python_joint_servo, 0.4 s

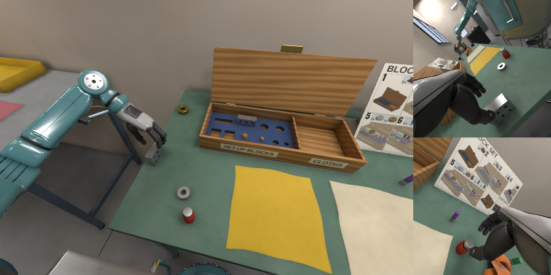R joints 94 101 -97 101 -117 43 -141, 429 -605 100, 8 -4 -100, 90 -43 9, 42, tips 15 19 125, 21 75 126, 4 75 125. L joints 45 49 -25 93 100 -93 -67, 449 269 85, -1 -12 -99, 8 99 -12, 46, tips 15 -16 125, 21 -77 125, 4 -77 125. Torso joints 301. Base. Head 12 48. Camera 148 17 495, 66 14 -74, 21 -98 0
right.servo_j([1.635, 1.754, -1.697, 1.769, -2.044, 0.751, -2.454])
right.gripper.move(0.042)
right.move_thumb(0.015, 0.019, 0.125)
right.move_index(0.021, 0.075, 0.126)
right.move_middle(0.004, 0.075, 0.125)
left.servo_j([0.781, 0.863, -0.440, 1.622, 1.750, -1.626, -1.166])
left.gripper.move(0.046)
left.move_thumb(0.015, -0.016, 0.125)
left.move_index(0.021, -0.077, 0.125)
left.move_middle(0.004, -0.077, 0.125)
torso.move(0.301)
base.move(0.000, 0.000, 0.000)
head.move(0.211, 0.836)

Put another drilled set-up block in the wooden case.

left.servo_j([0.735, 0.849, -0.451, 1.591, 1.720, -1.591, -1.223])
left.move_middle(0.004, -0.078, 0.125)
